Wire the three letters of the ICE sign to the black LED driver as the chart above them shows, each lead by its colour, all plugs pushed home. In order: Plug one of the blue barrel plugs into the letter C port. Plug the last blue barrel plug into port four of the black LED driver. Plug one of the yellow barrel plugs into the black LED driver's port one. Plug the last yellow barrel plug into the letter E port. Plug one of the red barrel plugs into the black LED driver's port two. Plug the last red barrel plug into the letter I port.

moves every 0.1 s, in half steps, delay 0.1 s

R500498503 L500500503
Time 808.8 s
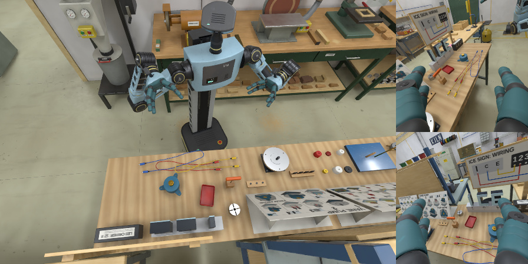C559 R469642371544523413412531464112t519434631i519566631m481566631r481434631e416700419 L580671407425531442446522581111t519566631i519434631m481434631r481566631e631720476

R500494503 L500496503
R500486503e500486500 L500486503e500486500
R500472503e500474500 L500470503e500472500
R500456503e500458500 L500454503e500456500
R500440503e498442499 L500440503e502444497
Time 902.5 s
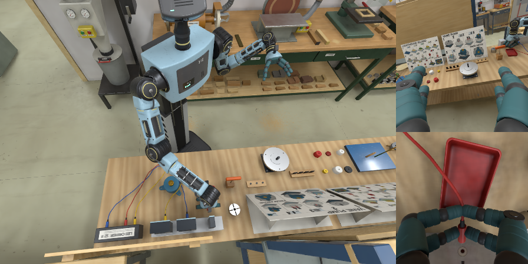C559 R515752290500600500600500509000t519495607i519505608m481511608r481489608e457687339 L610670444512531406403522495111t519566631i519434631m481434631r481566631e542697493

hold
R500502493500498500500
R501504486500496500500
R501504478
R501502476500496500500
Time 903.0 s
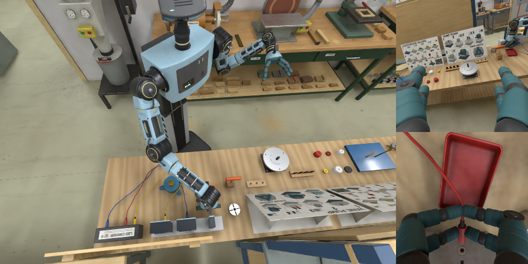C559 R516753288500600500599500510000t519495607i519505608m481511608r481489608e458686338 L610670444512531406403522495111t519566631i519434631m481434631r481566631e542697493

R500500477
R499500482
R499498484
R501498486
R501498486
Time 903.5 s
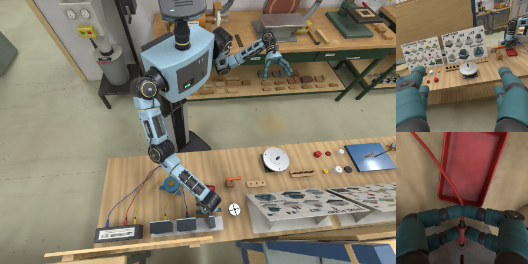C559 R516753284500600501599500511000t519495607i519505608m481511608r481489608e461684336 L610670444512531406403522495111t519566631i519434631m481434631r481566631e542697493

R500498483
R499498482
R500500480
R500500477
R500500477
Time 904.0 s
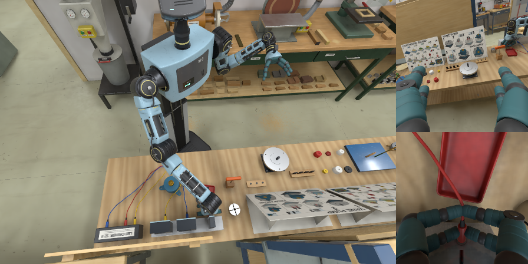C559 R516753282500600500599500511000t519495607i519505608m481511608r481489608e464681335 L610670445512531406403522495111t519566631i519434631m481434631r481566631e542697493

hold
hold
hold
hold
R499500494
R499500504
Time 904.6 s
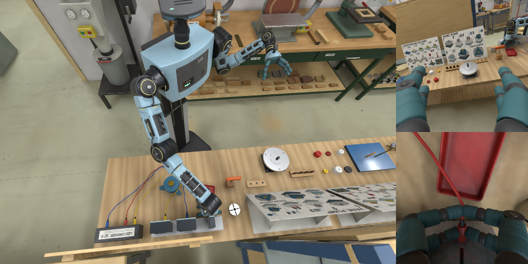C559 R516753282500600500599500511000t519495607i519505608m481511608r481489608e464681335 L610670445512531406403522495111t519566631i519434631m481434631r481566631e542697493

R498500506
hold
hold
R498500503500500500500
hold
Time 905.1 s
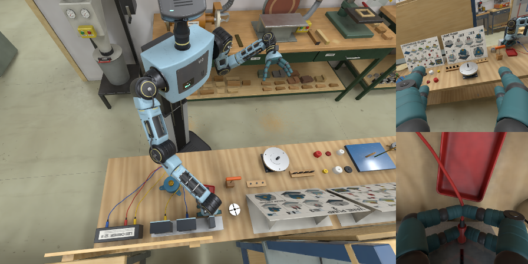C559 R516753282500600500599500511000t519495607i519505608m481511608r481489608e463682335 L610670444512531406403522495111t519566631i519434631m481434631r481566631e542697493

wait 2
Rt500508493i500487488m500486489r500514489
Rt500499498i500498495m500495495r500505495
Rt500489501i500511500m500506500r500494500
Rt500487501i500515501m500510501r500490501
Rt500485502i500516503m500511502r500490502
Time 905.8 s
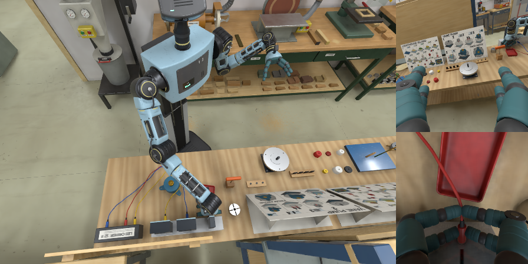C559 R516753282500600500599500511005t519489608i519510607m481513607r481486607e463683335 L610670444512531406403522495111t519566631i519434631m481434631r481566631e542697493

Rt500492501i500509502
Rm500503501r500497501
hold
R499488502m500499500
R496470505498500499500t500501500
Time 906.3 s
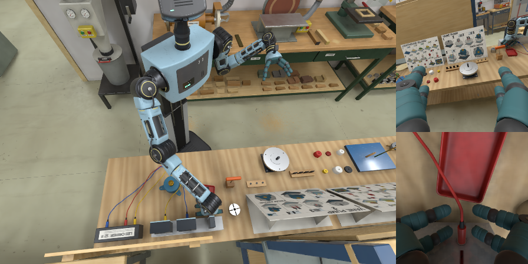C559 R516752283500600500599500511027t519478609i519521609m481521609r481479609e463683335 L610670444512531406403522495111t519566631i519434631m481434631r481566631e542697493

R493448512487500490500
R486428525471502478500
R476410539457502470500
R461394556451502466500
R453386565452502467500i500499500
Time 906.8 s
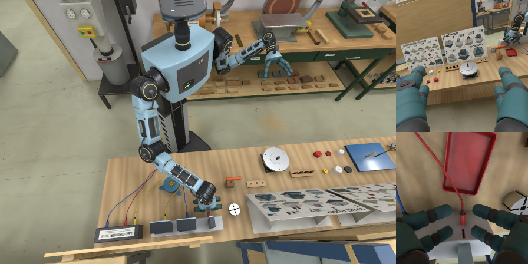C559 R513736288515596476599487511026t519479609i519522609m481521609r481478609e443689340 L610670444512531406403522495111t519566631i519434631m481434631r481566631e542697493

R452388567462502471500
R460400560470502477500
R468422546479500484500e434496528
R477446530487500490500
R487470518
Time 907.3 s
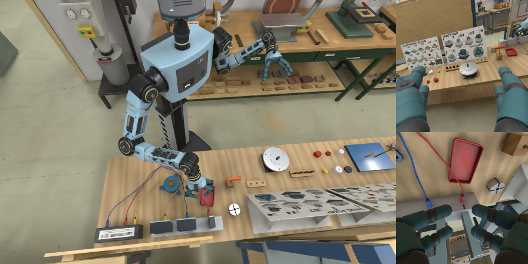C559 R506719298528587459596476514025t519479609i519521609m481521609r481478609e423689348 L610670444512531406403522495111t519566631i519434631m481434631r481566631e542697493

hold
hold
hold
hold
hold
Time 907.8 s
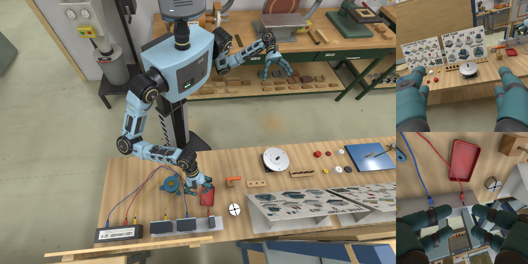C559 R506718298528587459596476514025t519479609i519521609m481521609r481478609e422689348 L610670444512531406403522495111t519566631i519434631m481434631r481566631e542697493

hold
hold
hold
hold
